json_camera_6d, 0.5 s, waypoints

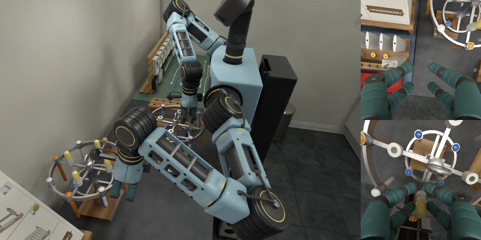R 30 -5 945, -4 79 62, -10 -62 78, 12, tips 19 -14 131, 19 13 131, -19 16 132, -19 -16 131. L -143 180 577, -24 75 62, 7 -62 78, 23, tips 18 19 131, 19 -19 131, -19 -19 131, -19 20 131. Base. Camera 854, 4 -79 -61
{"right": {"position": [0.030, -0.005, 0.945], "rotation": [-0.995, 0.025, -0.102, -0.095, -0.617, 0.781], "gripper": 0.012, "thumb": [0.019, -0.014, 0.131], "index": [0.019, 0.013, 0.131], "middle": [-0.019, 0.016, 0.132], "ring": [-0.019, -0.016, 0.131]}, "left": {"position": [-0.143, 0.180, 0.577], "rotation": [-0.969, -0.229, -0.097, 0.068, -0.619, 0.782], "gripper": 0.023, "thumb": [0.018, 0.019, 0.131], "index": [0.019, -0.019, 0.131], "middle": [-0.019, -0.019, 0.131], "ring": [-0.019, 0.020, 0.131]}, "base": [0.000, 0.000, 0.000]}

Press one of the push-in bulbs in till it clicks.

{"right": {"position": [0.028, -0.012, 0.944], "rotation": [-0.995, 0.025, -0.101, -0.095, -0.618, 0.781], "gripper": 0.013, "thumb": [0.019, -0.015, 0.131], "index": [0.019, 0.015, 0.131], "middle": [-0.019, 0.013, 0.131], "ring": [-0.019, -0.012, 0.130]}, "left": {"position": [-0.143, 0.180, 0.577], "rotation": [-0.968, -0.229, -0.097, 0.068, -0.619, 0.782], "gripper": 0.023, "thumb": [0.018, 0.020, 0.131], "index": [0.019, -0.019, 0.131], "middle": [-0.019, -0.020, 0.130], "ring": [-0.019, 0.020, 0.131]}, "base": [0.000, 0.000, 0.000]}
